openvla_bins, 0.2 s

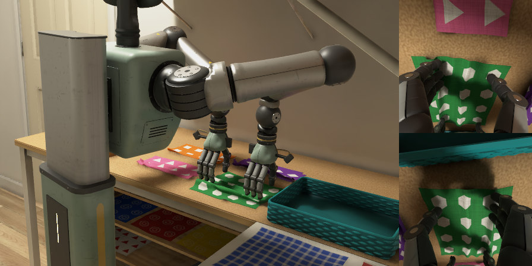R 202 170 1435, -3 96 28, -61 20 -77, 94, tips 0 -56 146, 23 56 147, 0 55 147, -23 55 147. L 57 134 1544, -3 96 29, 62 -21 76, 86, tips 0 52 145, 23 -53 147, 0 -51 146, -23 -52 146. Base. Camera 1373, 3 -96 -28

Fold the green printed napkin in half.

127 128 127 128 128 128 157 128 129 128 128 123 128 128 123 128 128 123 128 127 128 126 128 128 128 142 128 127 128 128 134 128 128 134 128 128 134 128 128 128 128
